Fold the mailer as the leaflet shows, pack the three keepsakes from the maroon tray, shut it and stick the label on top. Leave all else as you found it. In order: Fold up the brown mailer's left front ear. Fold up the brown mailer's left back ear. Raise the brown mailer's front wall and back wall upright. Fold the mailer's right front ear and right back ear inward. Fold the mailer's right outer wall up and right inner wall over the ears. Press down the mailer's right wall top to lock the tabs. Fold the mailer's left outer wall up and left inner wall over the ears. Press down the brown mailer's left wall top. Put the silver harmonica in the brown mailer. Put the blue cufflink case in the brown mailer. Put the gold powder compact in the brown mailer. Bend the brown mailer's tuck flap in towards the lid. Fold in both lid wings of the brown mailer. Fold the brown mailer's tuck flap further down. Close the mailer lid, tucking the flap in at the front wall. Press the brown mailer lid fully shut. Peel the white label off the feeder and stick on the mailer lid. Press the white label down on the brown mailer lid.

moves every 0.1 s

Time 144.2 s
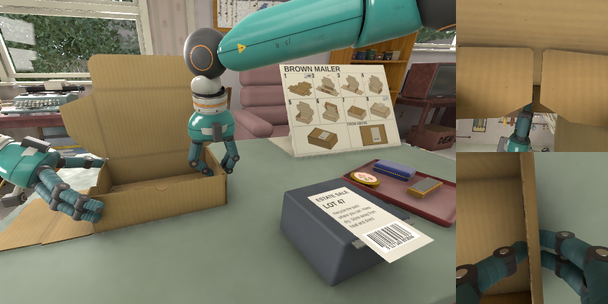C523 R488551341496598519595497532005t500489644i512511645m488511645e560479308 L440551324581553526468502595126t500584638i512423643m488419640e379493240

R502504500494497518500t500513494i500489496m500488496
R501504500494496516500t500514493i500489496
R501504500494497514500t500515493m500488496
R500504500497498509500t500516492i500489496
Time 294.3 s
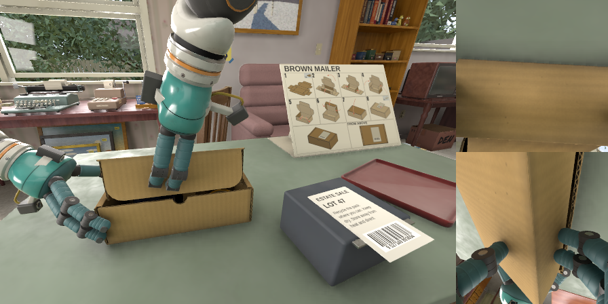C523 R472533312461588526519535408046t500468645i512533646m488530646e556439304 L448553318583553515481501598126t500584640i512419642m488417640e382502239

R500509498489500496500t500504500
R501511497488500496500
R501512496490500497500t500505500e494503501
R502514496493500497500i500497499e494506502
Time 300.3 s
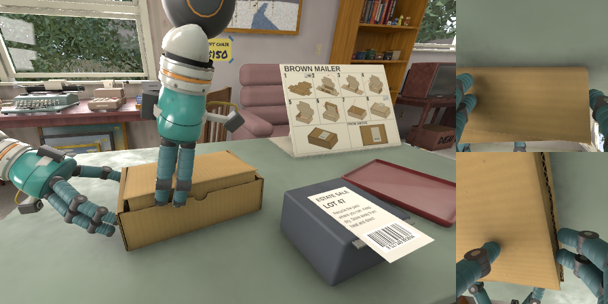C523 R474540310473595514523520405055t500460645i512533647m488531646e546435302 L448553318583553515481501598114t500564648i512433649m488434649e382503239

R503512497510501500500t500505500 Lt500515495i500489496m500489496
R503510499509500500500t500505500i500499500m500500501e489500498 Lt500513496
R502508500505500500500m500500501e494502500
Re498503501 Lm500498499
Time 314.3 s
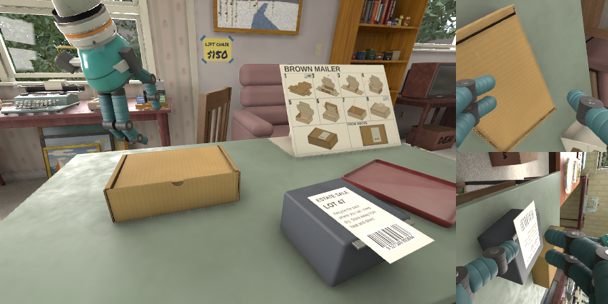C523 R568530289408540493461408494026t500478646i512521646m488521646e632447248 L457521337511585552519447583071t500544646i512456647m488456647e393466261

R497521483496522517500 L467482515
R492522485499521515500 L469486515
R488520489501518511500e497519523 L473489513
R485517494501514507500e499520516 L481493509
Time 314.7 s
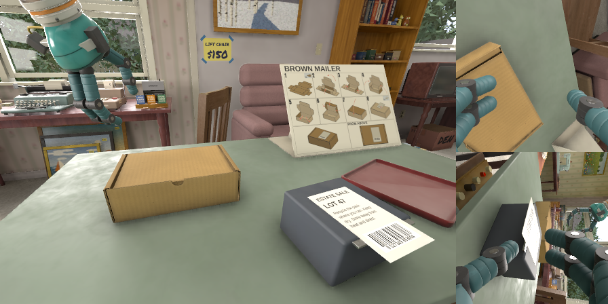C523 R564539284404521520480402505026t500478646i512521646m488521646e631453256 L444515343512585552519447583070t500544646i512457647m488456647e388462257

R484512497501509504500e499518511 L492497504
R485508500501504502500e498511510
R487506503500501501500
R491502503
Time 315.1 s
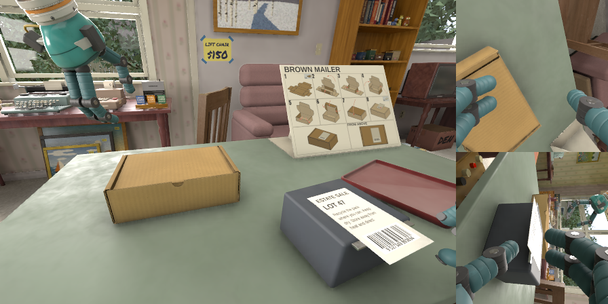C523 R557542284405517526484402505026t500478646i512521646m488521646e630459261 L443515344512585552519447583070t500544646i512457647m488456647e388462256

R496501501 L500502499
hold
hold
hold
R496501501t500502499i500499500m500499500
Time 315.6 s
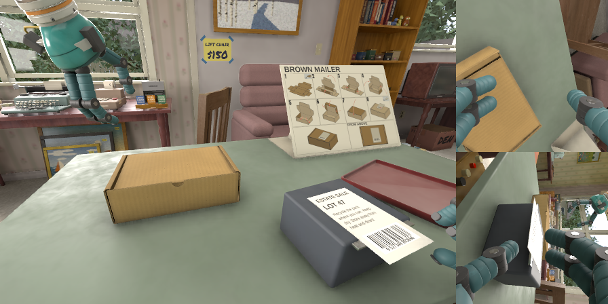C523 R557542285405517526483402505026t500478646i512521646m488521646e630460261 L443515343512585552519447583070t500544646i512457647m488456647e388462256

R491502502t500505498i500497499m500497499
R489502503t500501500i500499500m500500501
R488501503t500503500i500498500m500498500
R488501503t500505499i500496499m500497499
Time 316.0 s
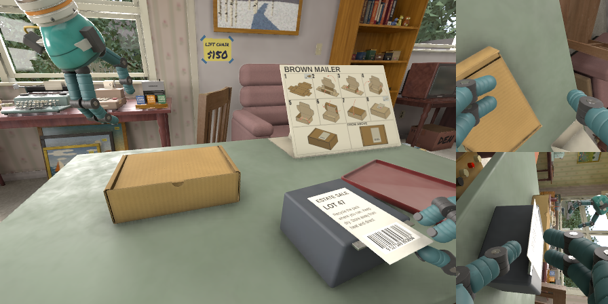C523 R552543286405518526483402505021t500481645i512519646m488520646e629461263 L443515343512585552519447583070t500544646i512457647m488456647e388462256

R490501503t500500501i500500501m500499500
R495501502t500502500i500498500m500497500
Rt500497501i500501501m500500501
R500500500
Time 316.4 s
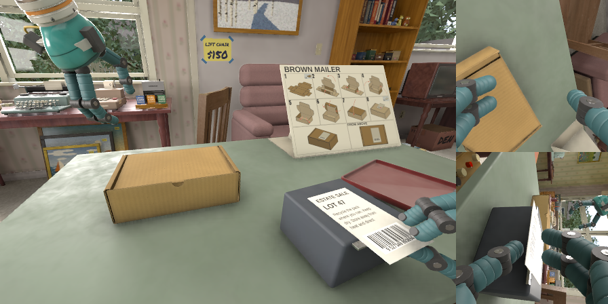C523 R550543287405518526483402505018t500482645i512517646m488517646e629462264 L443515343512585552519447583070t500544646i512457647m488456647e388462256

Rt500503500i500497500m500497500
Rt500504500i500495500m500495500
Rt500504500i500495500m500495500
Rt500504500i500495500m500495500
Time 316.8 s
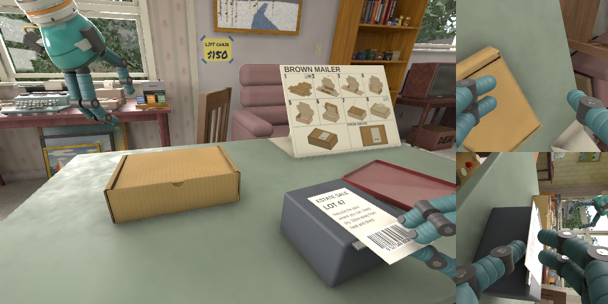C523 R550543287405518526483402505010t500486645i512513647m488513647e629462264 L443515343512585552519447583070t500544646i512457647m488456647e388462256

Rt500504500i500495500m500495500
Rt500504500i500495500m500495500
Rt500504500i500495500m500495500
Rt500504500i500495500m500495500
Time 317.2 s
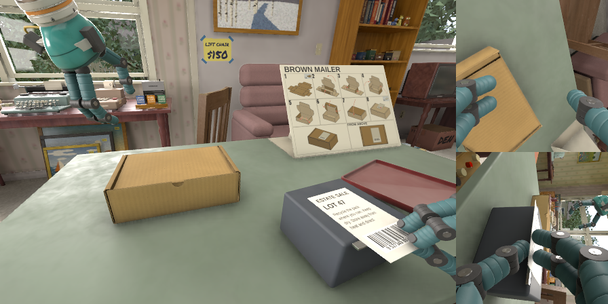C523 R550543287405518526483402505000t500490645i512508647m488507647e629462264 L443515343512585552519447583070t500544646i512457647m488456647e388462256

Rt500504500i500496500
R501495500t500501499i500499499m500499499
R501489500t500504498i500497498m500497498
R501483500t500506497i500495497m500495497
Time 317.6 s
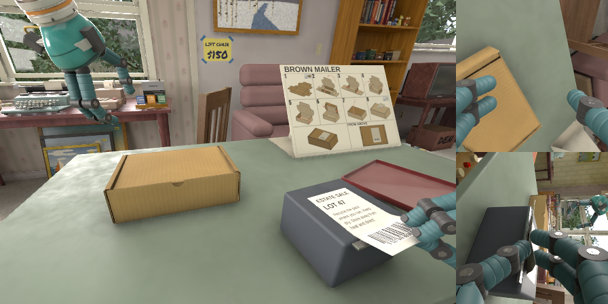C523 R550540287405518526483402505000t500491645i512506646m488506646e630460263 L443515343512585552519447583070t500544646i512457647m488456647e388462256

R501478500
R501475500i500496499m500497499
R500475500t500505498i500497499
R498477501t500504499i500498500m500499500
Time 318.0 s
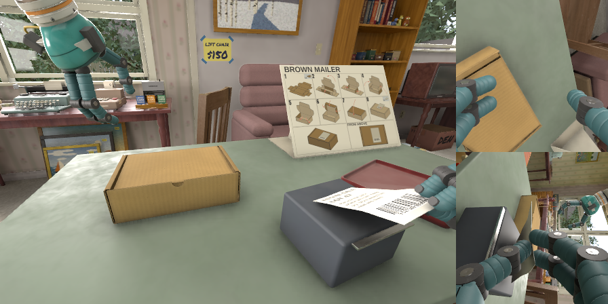C523 R550529287405518526483402505000t500492645i512505646m488505646e631452255 L443515343512585552519447583070t500544646i512457647m488456647e388462256

R498481501t500504498i500498499
R499489501m500498499
hold
hold
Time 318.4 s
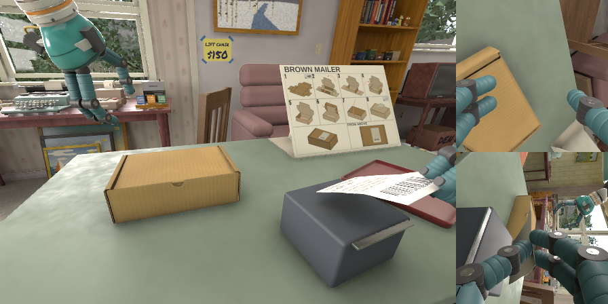C523 R550525287405518526483402505000t500492645i512506646m488505646e632448251 L443515343512585552519447583070t500544646i512457647m488456647e388462256

hold
R491500505 L510501493
R482500511499501500500 L520503485
R476500516498502500500 L524504482
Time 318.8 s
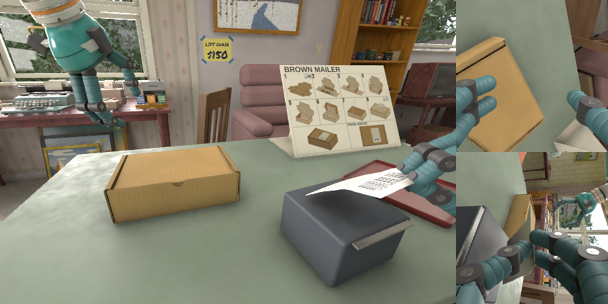C523 R545525290405518526483402507000t500492645i512506646m488505646e631449253 L449516339511585552519447583070t500544646i512457647m488456647e388462256

R472500518498502501500 L525504481500501500500
R468500521498503501500 L524504481
R466500523498503500500 L522504483
R465499523498502500500 L513502491
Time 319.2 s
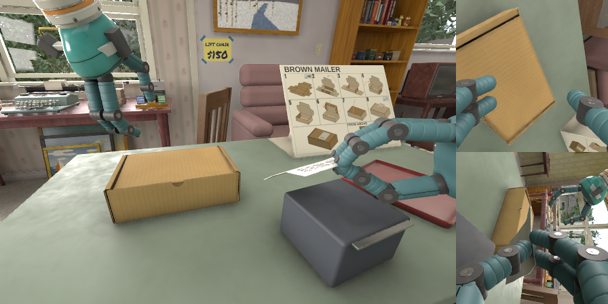C523 R532525298406518529485402510000t500492645i512506646m488505646e629455263 L458517332512585552519447582070t500544646i512457647m488456647e390463258

R465499523497502500500t500505498i500497499m500497499e486513529
R465500524497503500500i500496499e482512531 L500500500
R465500524498503500500e483513528
R465500523498503501500e483515526
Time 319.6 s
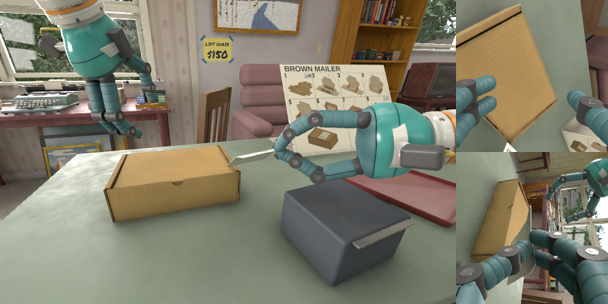C523 R514524310407518531486402515000t500492645i512505646m488505646e622461275 L459517331512585552519447583070t500544646i512457647m488456647e390463259

R465498523498503501500e480513526
R465499523497503500500t500506497e477512526
R465500523497503500500e476511525
R465499523498503501500i500496498e474510524
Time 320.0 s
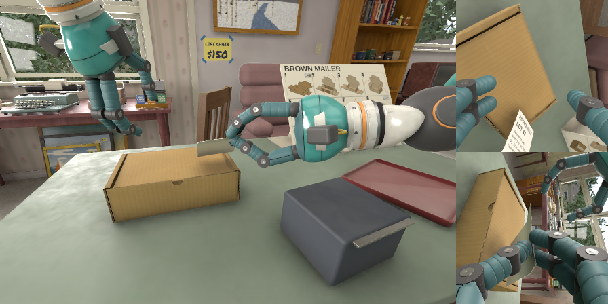C523 R498523320408519534487403519000t500492645i512506647m488505646e612466287 L459517331512585552520447582070t500544646i512457647m488456647e390463259

R467501522497503500500t500505498
R470502520494502499500t500506498m500496499
R474505517490502498500t500505498i500497499m500497499
R481507514487502498500t500504498
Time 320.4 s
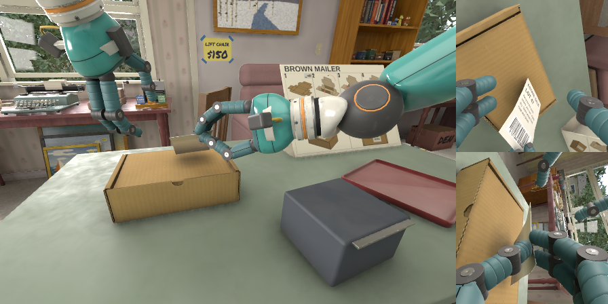C523 R485525328409524534486406531000t500492645i512506646m488506646e600469296 L459517331512585552520447582070t500544646i512457647m488456647e390463259

R487510511485501497500m500498499
R493514508483501496500i500497499
R497516504483501495500
R499515503485500496500
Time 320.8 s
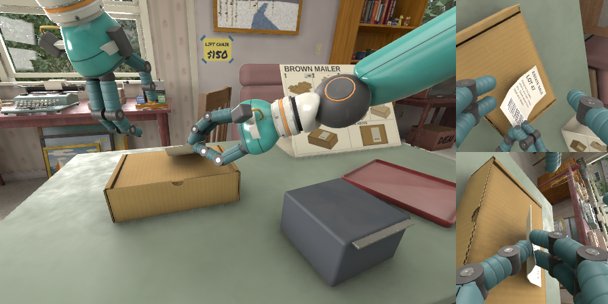C523 R482531331411536528482416551000t500492645i512506647m488506646e596470299 L459517331512585552520447582070t500544646i512457647m488456647e390463259

R499513503487500497500
R500513502490500497500
R500509501493500498500
R501505501496500499500
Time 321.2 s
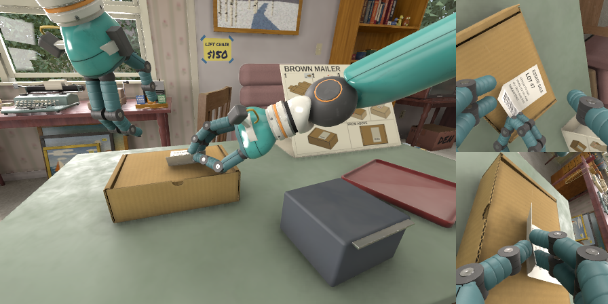C523 R482536331413544521478426564000t500492645i512506647m488506646e595474298 L459517331512585552520447582070t500544646i512457647m488456647e390463259

R501502500
hold
R500500500
R499500500 L501501501
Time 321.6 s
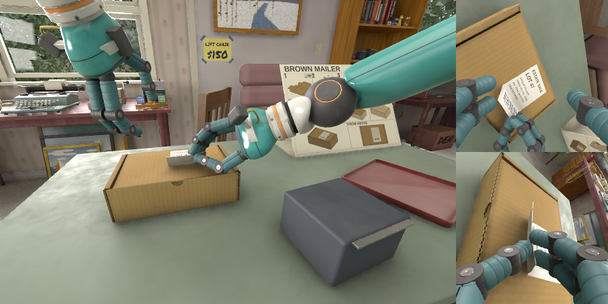C523 R482536332413544521478426564000t500492645i512506647m488506646e596475298 L459517331512585552520447582070t500544646i512457647m488456647e390463259

R498500500500498500500 L505504509
R498500500500496500500 L509507518
R499501501500495500500 L513511525e520505515
R499500501500495500500 L516513528500499500500
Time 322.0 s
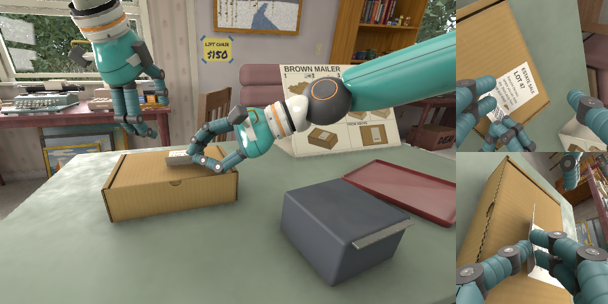C523 R481537331412544516474426563000t500492645i512506647m488506646e598483296 L464521340512585551519447583070t500544646i512457647m488456647e396465263

L518516527
L518520525
L515521520
L512520514
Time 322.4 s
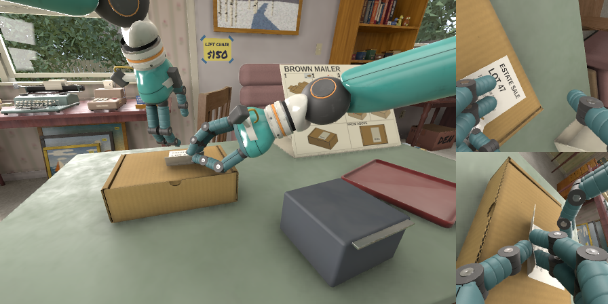C523 R481536331412544515474427562000t500492645i512506647m488506646e598486295 L471529350512585551519447583070t500544646i512457647m488457647e408470270

L508519508
L505516505
L502513502
L501512500
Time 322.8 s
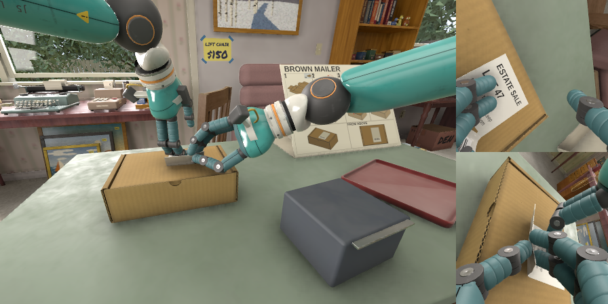C523 R481537331412544515474427562000t500492645i512506647m488506646e598486295 L473536352512585552519447583070t500544646i512457646m488457647e412475271

L500510500
L500510500
Rt500505498m500496499 L500510501i500498501
Ri500496499 L500509501i500496501m500496501
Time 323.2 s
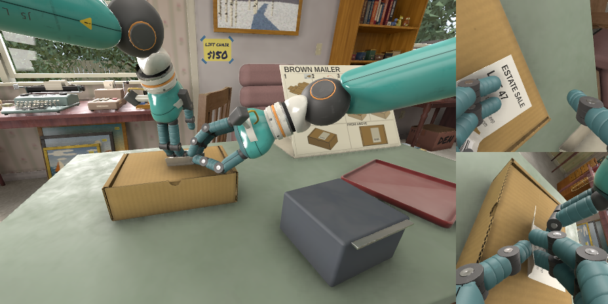C523 R481537332412544515474427562000t500492645i512505646m488506647e598486295 L473537352512585551519447583065t500544646i512462646m488462646e412476272

Ri500497498 Li500493501m500494501
Rt500506497i500497498m500496498 Li500492501m500493501
Rt500505498i500498499m500497499 Li500491501m500492501
Rt500501500i500500501m500499500 Li500490502m500491502
